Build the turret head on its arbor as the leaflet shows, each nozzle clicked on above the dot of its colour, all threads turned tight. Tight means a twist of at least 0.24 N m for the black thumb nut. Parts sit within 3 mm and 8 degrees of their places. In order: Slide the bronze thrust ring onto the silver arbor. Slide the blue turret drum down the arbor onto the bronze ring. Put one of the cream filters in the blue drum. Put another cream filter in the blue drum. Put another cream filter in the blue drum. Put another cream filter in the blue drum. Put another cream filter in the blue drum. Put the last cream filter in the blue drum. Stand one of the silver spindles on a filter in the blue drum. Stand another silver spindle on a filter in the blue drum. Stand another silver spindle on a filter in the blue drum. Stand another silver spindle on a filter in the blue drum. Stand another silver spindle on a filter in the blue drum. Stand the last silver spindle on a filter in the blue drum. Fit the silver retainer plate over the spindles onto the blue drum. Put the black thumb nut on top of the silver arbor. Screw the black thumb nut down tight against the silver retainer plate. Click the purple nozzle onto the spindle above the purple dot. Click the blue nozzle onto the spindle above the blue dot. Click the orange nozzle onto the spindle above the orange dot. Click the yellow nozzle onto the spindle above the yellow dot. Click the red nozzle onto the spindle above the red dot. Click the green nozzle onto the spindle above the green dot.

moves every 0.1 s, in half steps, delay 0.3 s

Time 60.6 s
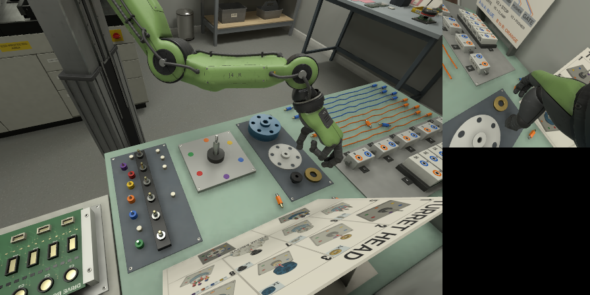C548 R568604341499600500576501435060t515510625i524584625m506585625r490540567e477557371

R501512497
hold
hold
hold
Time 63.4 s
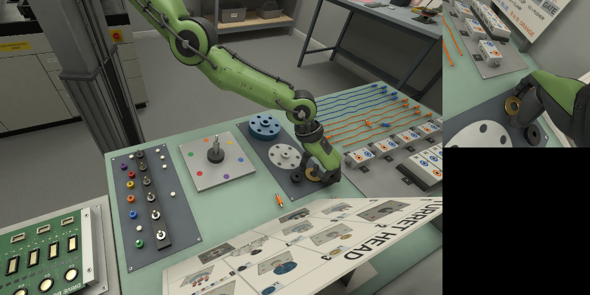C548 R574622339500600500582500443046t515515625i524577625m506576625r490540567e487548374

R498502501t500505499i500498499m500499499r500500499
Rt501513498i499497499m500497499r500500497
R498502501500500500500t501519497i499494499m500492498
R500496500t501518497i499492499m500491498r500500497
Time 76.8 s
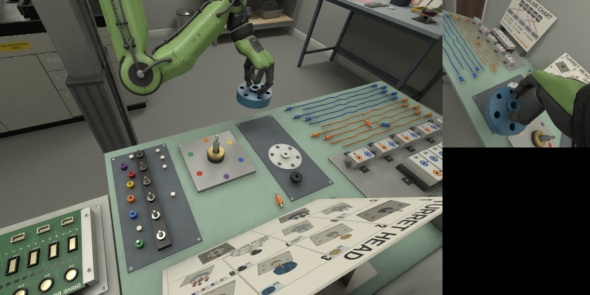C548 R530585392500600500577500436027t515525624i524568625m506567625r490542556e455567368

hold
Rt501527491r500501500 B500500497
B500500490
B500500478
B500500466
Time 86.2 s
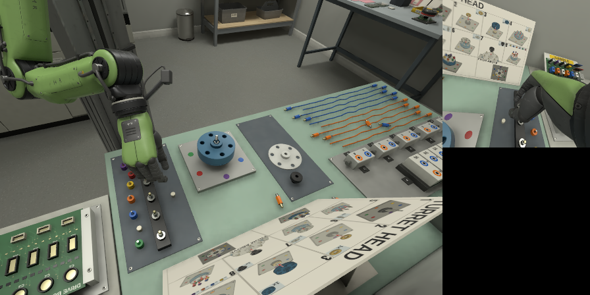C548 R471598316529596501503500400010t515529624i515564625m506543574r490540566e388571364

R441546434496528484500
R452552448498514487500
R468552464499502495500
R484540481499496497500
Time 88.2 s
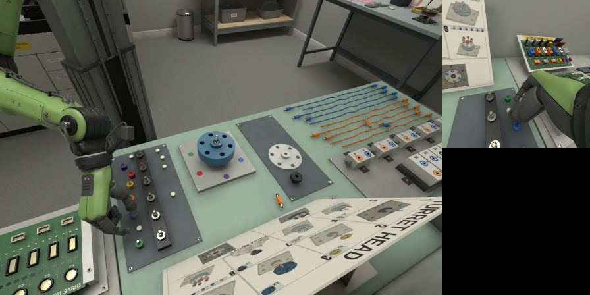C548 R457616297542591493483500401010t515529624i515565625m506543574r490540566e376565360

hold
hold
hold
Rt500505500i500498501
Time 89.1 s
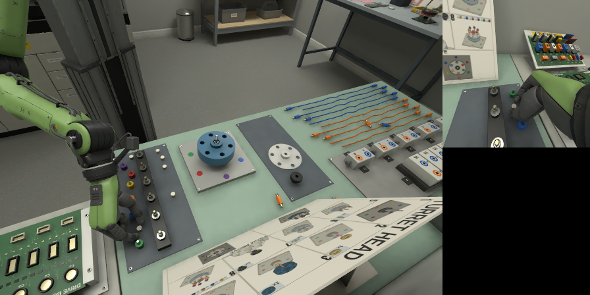C548 R459621297542591495487500401005t515533625i515563626m506543574r490540566e377566361

Rt500503498i500496498
Rt500507497i501492497m500500498r500500498
R502496501t501509496i501491496m500500497r500500497
R505474503500504500500t501510497m500500497
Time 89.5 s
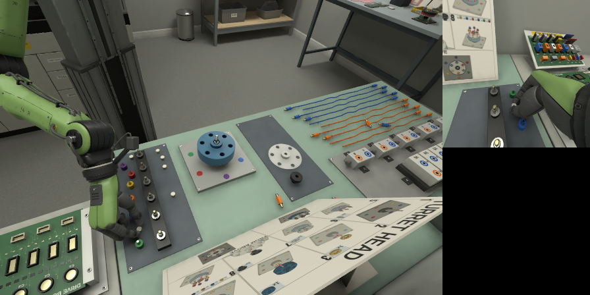C548 R459621297542591495487500401001t515535625i516559627m506543574r490540566e377566361

R509448508500508500500m500500497r500500497
R523434523m500500497r500500497
R539432540500498500500i501492498m500500497
R556446557500484500500t502509498m500500497r500500497
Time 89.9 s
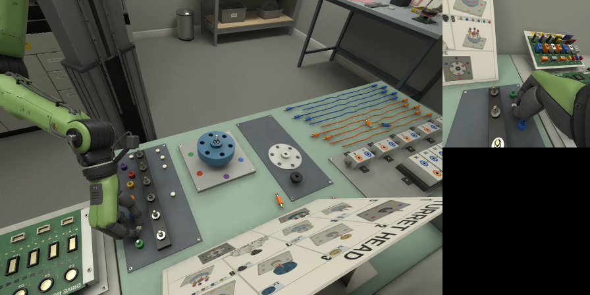C548 R459618297542591494485500401000t515536624i516557625m506543571r490540563e377565360

R567462566500474500500
R573474572500470500500m500500497r500501497
R574478575500468500500
R574480575500468500500m500500497
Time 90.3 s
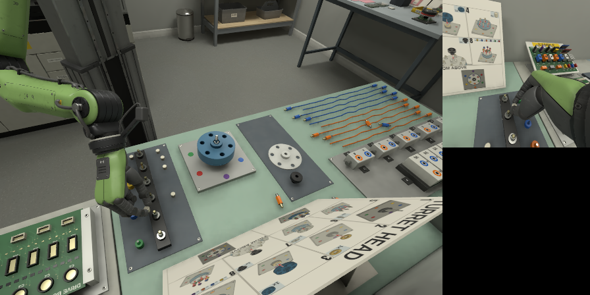C548 R466606304542591495488500401000t514536624i516558626m506544568r490540560e380566361

R576482576500470500500m500500497r500501499
R577480574500470500500
R576480576500468500500
R576480576500468500500m500501499r500501499
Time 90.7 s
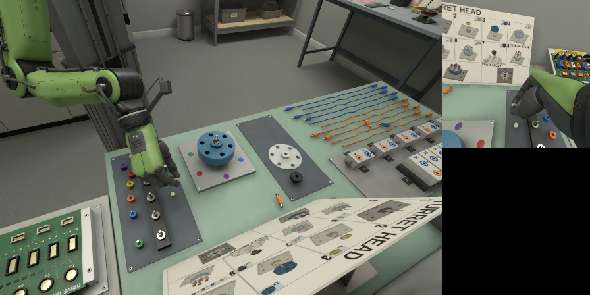C548 R481601320542591504510499401000t514536624i516557626m506544565r490541557e390574370

R576484576500470500500t501508497i501492497
R573492572501470498500i501495498
R568504569500472500500t500499501i500500501m500499512r500497510
R551522552500478500500t500500502i500500502
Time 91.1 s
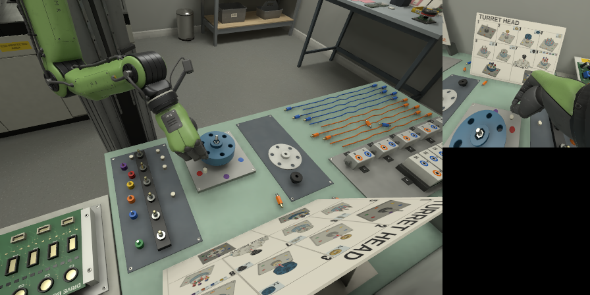C548 R496597335540591513532499405000t516541623i517553624m506544563r490542556e405578381

R531536533500488500500i500498501
R514536515500494500500t500502500
R505524508t500506498i501493498m500500499
R501510503t501511496i502489496m500500497r500500497
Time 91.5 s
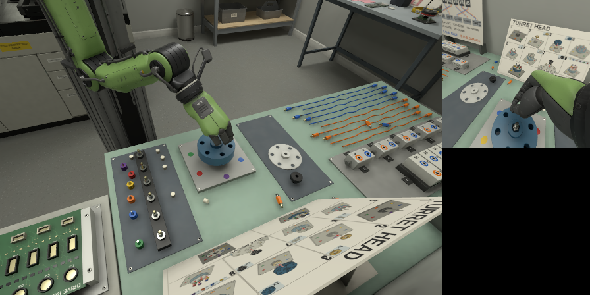C548 R510598349536591521551500414000t515540625i516554626m506543573r490540565e418579393

Rt500506498i501494498
Rm500500497r500500497
R500500500500500500500m500500497r500501498
Rt501505498i501495498m500500497r500501498
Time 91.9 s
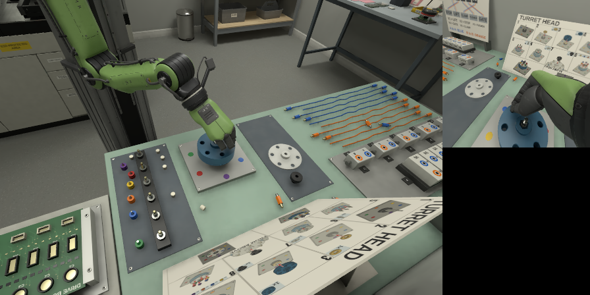C548 R512603351536591522553500415000t515541624i517551626m506544572r490540564e418580394

hold
Rt501504498r500501499
Rt500504499
R497486498500502500500t500502499i500498499m500500501r500500501
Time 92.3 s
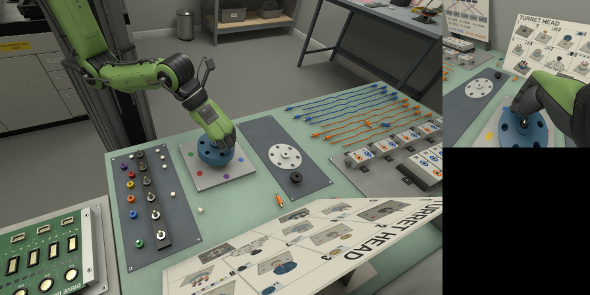C548 R511603351536591522553500415000t515541624i517552626m506544569r490541561e418580394

R489470491500504500500t500495500i499506501m500500503r500499503
R474464477497504505500t500488500i499513501m500500505r500499505
R456472464492502514500t500487500i499514500m500500505
R442482453488500521500t500491500i499509499m500500502
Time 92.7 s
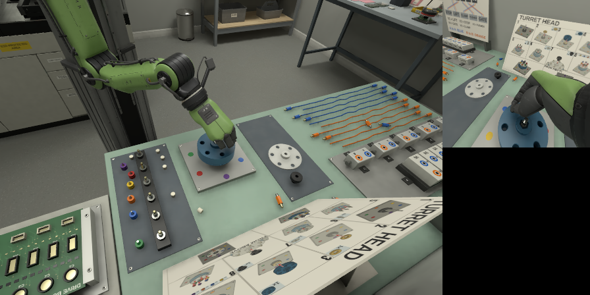C548 R511601350536591522552500415000t515540624i517552625m506544569r490541561e417580393

R434492446483496527500m500500501r500500501
R434498444481494531500i499501500
R434500444481492531500
R436504447482492529500t500501500
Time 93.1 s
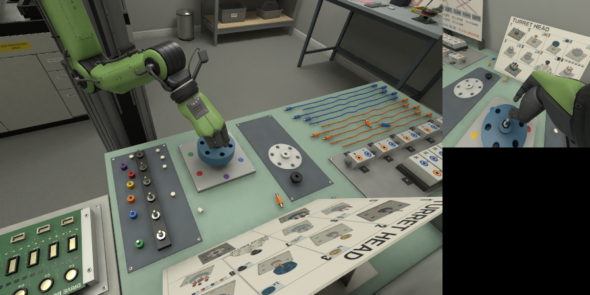C548 R503596344529594517551499414011t515528624i516565625m506544574r490540565e414579387

R440510452485492526500
R454514463488496516500
R471518475496502507500
R486514489499504502500
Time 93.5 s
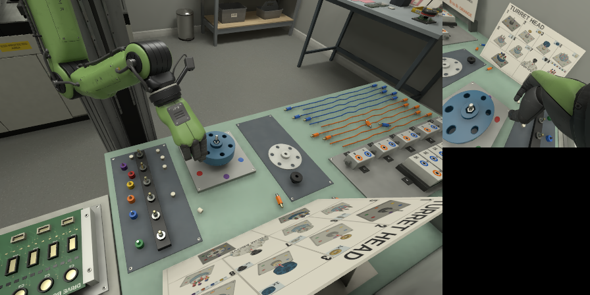C548 R488596332508600505556500417013t515527624i515566625m506544574r490540566e408577376

hold
hold
R504488493500502500500
R511480486
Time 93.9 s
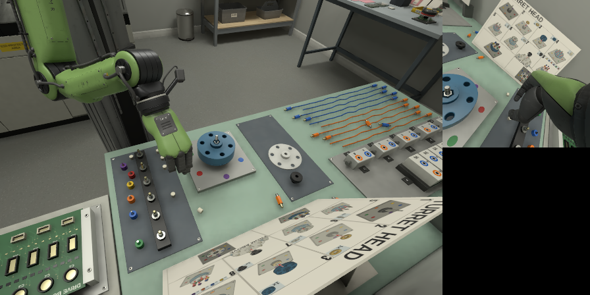C548 R481600326500600500556500417012t515528624i515566625m506544574r490540566e402576372

R525496471497496505500
R535522458494486510500
R542546450490476513500
R544558450487470513500
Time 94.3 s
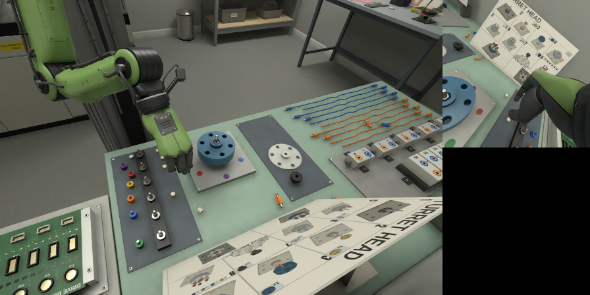C548 R482597325500600500555500417012t515528624i515566625m506544574r490540566e404575371

R537564457488472512500
R526560469491480506500
R513546482493488503500
R504530493497494501500
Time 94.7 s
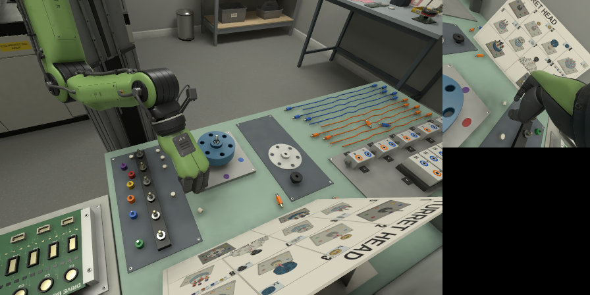C548 R491607314491599492569501428012t515528624i515566625m506544574r490540566e415573368

R501514498
hold
hold
R500514500496494502500
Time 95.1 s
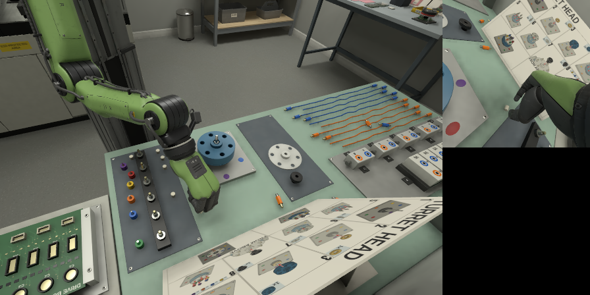C548 R493616310489599489574500433012t515528624i515566625m506544574r490540566e416573368

R501528498495488504500
R502530501495488504500
R502522501
R500516500
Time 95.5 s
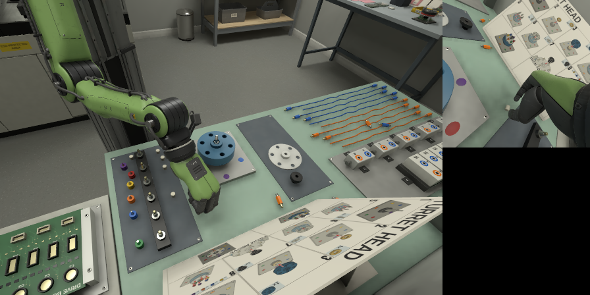C548 R493618310489598487576500436012t515528624i515566625m506544574r490540566e416574368

R500510500
hold
hold
R500502500500500500500t500503500i500496500
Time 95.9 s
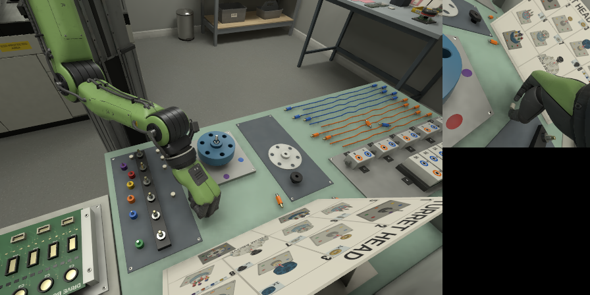C548 R494622310488598485579500439012t515528624i515566625m506544574r490540566e417574369

Rt500504500
Ri501495500
Rt500503500i501494500
Rt500503501i501494500
Ri501493500
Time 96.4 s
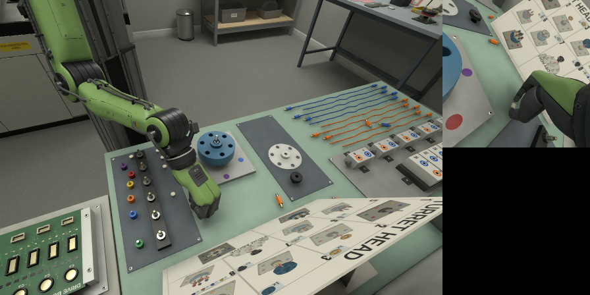C548 R494622310488598485579500439008t515531624i515564626m506544574r490540566e417574369

Rt500504500i501492499
Rt500506500i501491499
Rt500502499i501494499
Rt500507498i501491497m500500499r500500499
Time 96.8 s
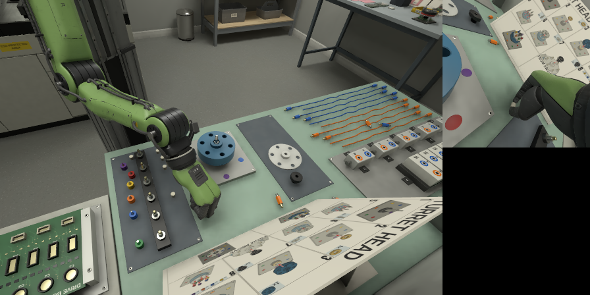C548 R494622310489598485579500439003t515534625i515561627m506544574r490540566e417574369

Rt501509497i502489496m500500497r500500497
R499500502i502490497
R499494502500502500500t501510497i502490497m500500497r500500497
R500490500506512494500m500500497r500500497
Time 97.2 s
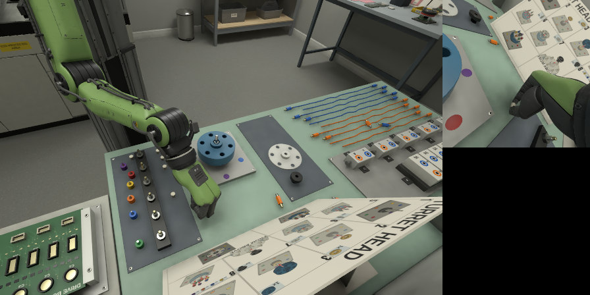C548 R494622310489598485579500439001t515534625i516557627m506544573r490540565e417574369

R502488497511524490500m500500497
R502492497514530488500t501507498i501492497m500500497r500500497
R502496497514532485500i501493498r500501498
R500500496514532485500r500501499
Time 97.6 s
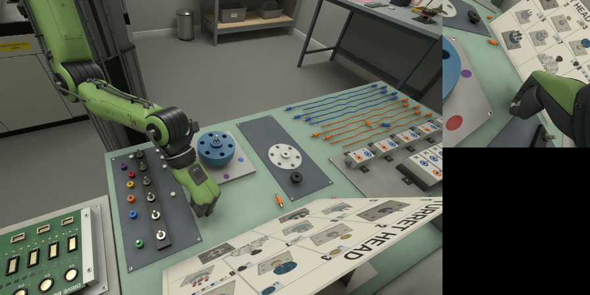C548 R494621310489599487577500436001t515535625i516557627m506544570r490540562e416574369

R500500496512530484500r500501501
R501500498511530481500m500500501
R500502500511530481500
R500502500510528480500
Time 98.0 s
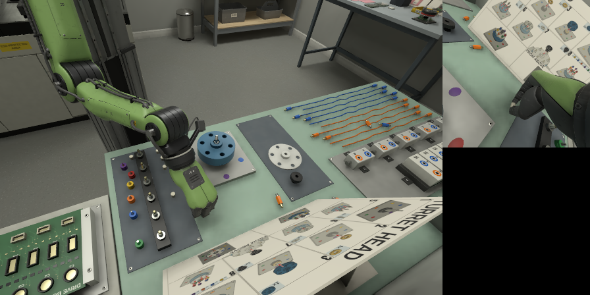C548 R494621310499600500559500419001t515535625i516557627m506544567r490541559e416573367

R501502498509528477500
R500502500510528476500
R500502500508526475500
R498504499507524474500
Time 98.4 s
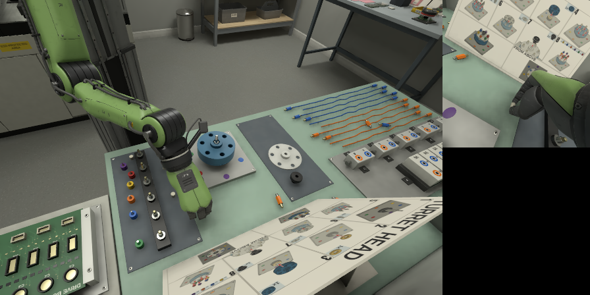C548 R495621310514599506541500409001t515535625i516557627m506544568r490542560e414574368

R498504499508522472500
R500504500506520471500
R500504500506516471500
R500508500502510480500
